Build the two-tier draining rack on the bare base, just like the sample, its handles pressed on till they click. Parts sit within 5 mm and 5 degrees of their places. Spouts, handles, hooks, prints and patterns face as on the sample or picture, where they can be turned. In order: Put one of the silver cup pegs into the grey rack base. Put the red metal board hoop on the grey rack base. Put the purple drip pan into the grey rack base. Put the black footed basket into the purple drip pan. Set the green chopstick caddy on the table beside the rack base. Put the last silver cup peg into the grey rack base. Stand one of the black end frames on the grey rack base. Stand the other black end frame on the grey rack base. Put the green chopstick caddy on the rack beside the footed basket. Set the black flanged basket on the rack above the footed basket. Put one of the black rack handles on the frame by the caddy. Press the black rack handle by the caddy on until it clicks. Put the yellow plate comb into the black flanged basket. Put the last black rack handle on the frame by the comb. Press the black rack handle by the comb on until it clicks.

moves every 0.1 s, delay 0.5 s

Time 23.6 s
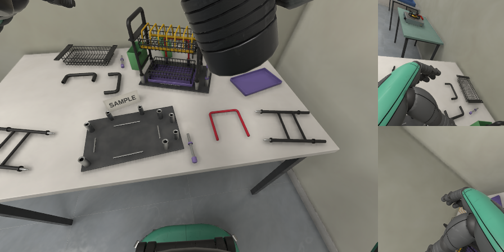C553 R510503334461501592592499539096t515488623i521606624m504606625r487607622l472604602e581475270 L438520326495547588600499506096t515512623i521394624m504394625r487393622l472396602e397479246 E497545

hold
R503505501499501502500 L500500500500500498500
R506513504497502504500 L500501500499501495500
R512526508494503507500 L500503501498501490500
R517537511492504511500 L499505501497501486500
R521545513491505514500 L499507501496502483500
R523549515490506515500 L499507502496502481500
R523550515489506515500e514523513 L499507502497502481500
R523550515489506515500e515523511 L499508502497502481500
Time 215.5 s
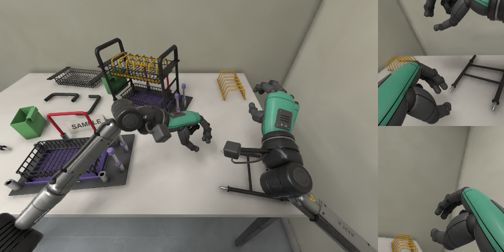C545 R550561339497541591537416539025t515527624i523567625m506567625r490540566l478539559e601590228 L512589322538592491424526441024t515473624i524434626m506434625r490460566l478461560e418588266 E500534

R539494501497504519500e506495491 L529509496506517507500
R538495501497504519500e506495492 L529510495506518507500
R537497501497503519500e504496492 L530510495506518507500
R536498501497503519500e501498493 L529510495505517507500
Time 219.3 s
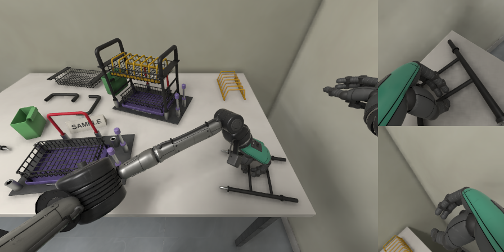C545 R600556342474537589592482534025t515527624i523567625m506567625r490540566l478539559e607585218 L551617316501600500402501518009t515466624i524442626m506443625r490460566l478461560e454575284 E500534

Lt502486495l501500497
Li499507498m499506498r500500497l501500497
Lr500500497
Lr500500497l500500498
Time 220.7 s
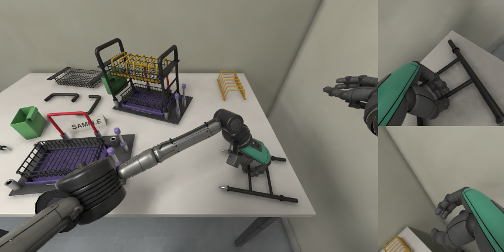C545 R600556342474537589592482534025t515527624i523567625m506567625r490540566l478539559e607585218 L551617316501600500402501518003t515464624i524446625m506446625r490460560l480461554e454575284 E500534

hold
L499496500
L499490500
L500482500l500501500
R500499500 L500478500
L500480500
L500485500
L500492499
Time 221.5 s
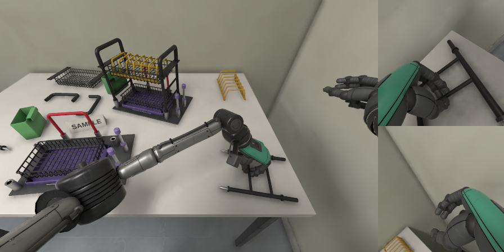C545 R600556342474537589592482534025t515527624i523567625m506567625r490540566l478539559e607585218 L551617316501600500402501518003t515464624i524445625m506446625r490460560l480462554e454575284 E500534

hold
L500499500
hold
hold
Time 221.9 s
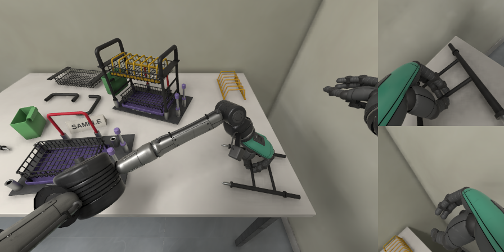C545 R600556342474537589592482534025t515527624i523567625m506567625r490540566l478539559e607585218 L551609316501600500402501518003t516463623i524445626m506445625r490460559l479462554e454572286 E500534

L497496501498498500500
L494493502495495500500
L489488504492491499500
L485485505489488499500
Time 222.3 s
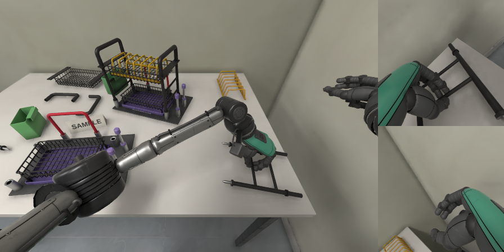C545 R600556342474537589592482534025t515527624i523567625m506567625r490540566l478539559e607585218 L551607316501600500402501518003t516463623i524445626m506445625r490460559l479462554e454572286 E500534

L481483506488486500500
L481482505487486500500
L481482506486486500500
L481482506486486499500
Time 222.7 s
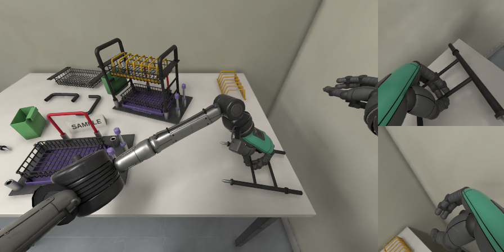C545 R600556342474537589592482534025t515527624i523567625m506567625r490540566l478539559e607585218 L549605317501600494401502512003t516463623i524445626m506445625r490460559l479462554e452572286 E500534

L480482506487485499500
L480482506487485500500
L480482506486486500500
L479483506486486500500e483497500
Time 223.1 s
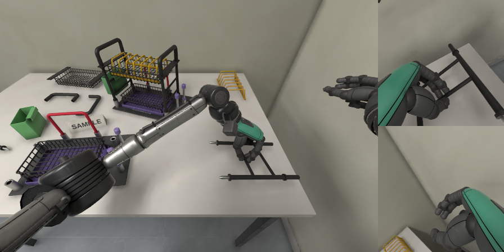C545 R600556342474537589592482534025t515527624i523567625m506567625r490540566l478539559e607585218 L542598318504598479400503494003t516463623i524445626m506445625r490460559l479462554e448572287 E500534

L478484506486486500500
L478483506486486499500
L478483506486486499500
L478483506487486500500
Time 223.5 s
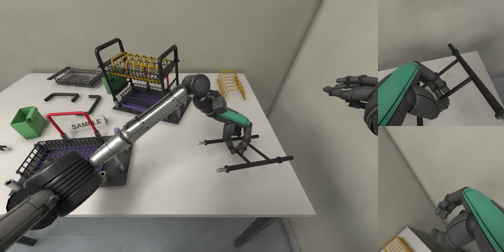C545 R600556342474537589592482534025t515527624i523567625m506567625r490540566l478539559e607585218 L533590321512591460404500471003t516463623i524445626m506445625r490460559l479462554e441572286 E500534

L477483506487486500500
L476483506486486500500
L475483506486486500500
L475483505486486500500
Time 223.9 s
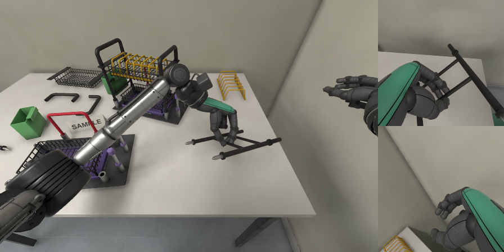C545 R600556342474537589592482534025t515527624i523567625m506567625r490540566l478539559e607585218 L525583323522582446412493453003t516463623i524445626m506445625r490460559l479462554e433572286 E500534

L475483505486486500500
L475483506486486500500
L474483506486487500500
L474483505486487500500
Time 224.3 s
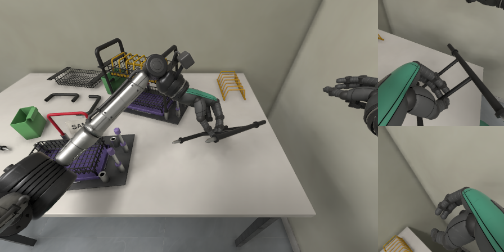C545 R600556342474537589592482534025t515527624i523567625m506567625r490540566l478539559e607585218 L516576325534570437423483439003t516463623i524445626m506445625r490460559l479462554e427572284 E500534

L473483504486486500500
L474484504487487500500
L483490502492492500500
L494496501
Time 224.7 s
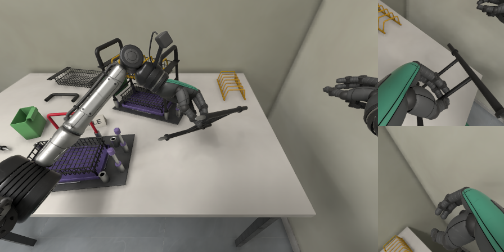C545 R600556342474537589592482534025t515527624i523567625m506567625r490540566l478539559e607585218 L506569327547558433436470429003t516463623i524445626m506445625r490460559l479462554e420571282 E500534

hold
L501499500500500500500
hold
L499500500
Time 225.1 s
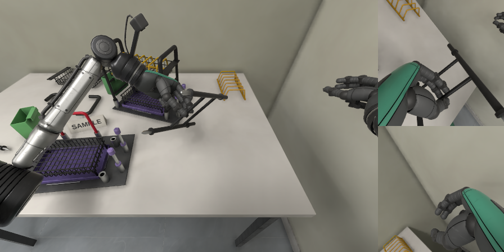C545 R600556342474537589592482534025t515527624i523567625m506567625r490540566l478539559e607585218 L497562329558546433448458426003t516463623i524445626m506446625r490460559l479462554e414570280 E500534

hold
L498499500499499500500
L489493501494495500500
L478487503489490500500
